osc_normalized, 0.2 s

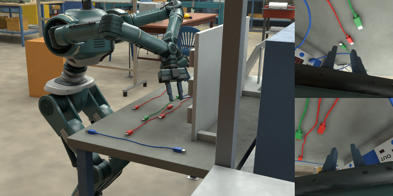R 539 -110 90, 35 -33 -88, 69 72 1, 34. L 477 170 97, 33 34 -88, -74 68 -1, 34. Base. Camera 1137 -1523 555, -44 85 -29, 89 46 0

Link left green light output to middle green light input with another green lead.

[-0.105, -0.100, -0.029, 0.002, 0.011, -0.222, 0.39, -0.041, 0.001, -0.039, -0.004, 0.006, 0.215, 0.39, 0.000, 0.000, 0.000]
